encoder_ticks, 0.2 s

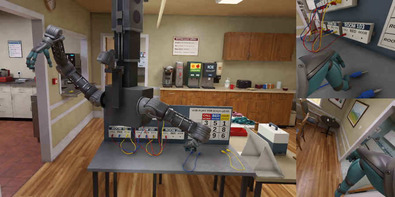R joints 152 44 -101 81 -73 99 -143, 470 -252 739, 0 0 -100, 100 0 0, 96, tips 15 -12 123, 21 106 124, 4 106 125, -13 107 122. L joints -27 68 -124 92 -116 -36 115, -442 328 39, -49 -4 -87, -8 100 0, 15, tips 17 -26 106, 17 -68 108, 7 -43 74, -10 -40 66. Torso joints 411. Base. Camera 1198 952 812, -82 -53 -19, -55 84 3
3773,2544,896,2966,1212,3171,416,96,15,-12,123,21,106,124,4,106,125,-13,107,122,1742,2816,642,3097,729,1633,3356,15,17,-26,106,17,-68,108,7,-43,74,-10,-40,66,411,0,0,2048

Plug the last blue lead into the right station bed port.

3773,2544,895,2966,1212,3171,416,96,15,-12,123,21,106,124,4,106,125,-13,107,122,1716,2769,649,3037,748,1616,3355,15,16,-25,107,17,-68,107,7,-44,73,-10,-40,66,411,0,0,2048
